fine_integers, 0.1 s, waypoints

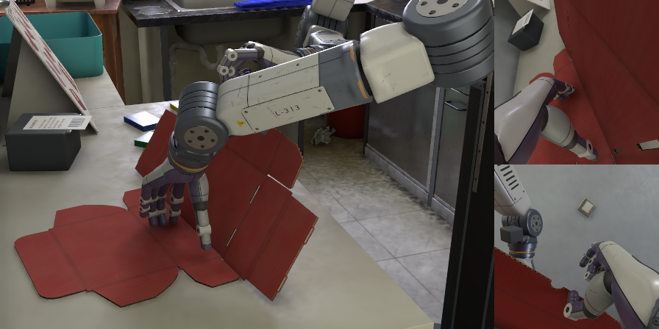R 478 -40 970, 82 3 -57, 57 2 82, 28, tips 15 18 106, 16 78 107, 6 44 74, -10 40 66, -22 39 60. L 586 29 802, 1 10 -100, -8 99 10, 96, tips 15 12 123, 21 -106 124, 3 -107 124, -13 -107 122, -28 -104 102. Base. Camera 941 912 1311, -42 -82 -39, -89 46 0
47772,-3959,97008,16187,16695,8772,2760,1519,1835,10646,1590,7824,10741,628,4367,7413,-981,4017,6575,-2168,3896,5966,58618,2885,80172,-1183,31215,1498,9600,1508,1229,12299,2108,-10570,12422,347,-10727,12412,-1252,-10684,12157,-2813,-10440,10220,0,0,0

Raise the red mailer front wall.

42756,-3894,92679,17442,18006,7339,3166,1713,1420,10742,1591,7817,10727,649,4365,7332,-997,4023,6587,-2100,3906,5971,58315,2985,78864,-1049,31359,2199,9600,1511,1202,12308,2108,-10570,12422,437,-11292,12446,-1252,-10686,12156,-2814,-10440,10220,-36,-67,2
